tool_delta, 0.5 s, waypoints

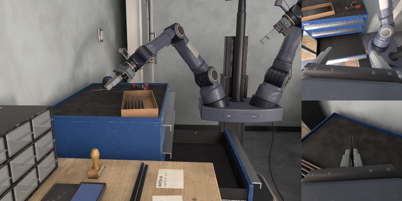R -192 226 1204, -71 58 -39, -49 -1 87, 10. L 512 43 1293, -71 68 21, 33 5 94, 110. Camera 1252, 0 24 97, 100 2 0

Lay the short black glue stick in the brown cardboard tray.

R485420476557500460490 L500500500500500500500
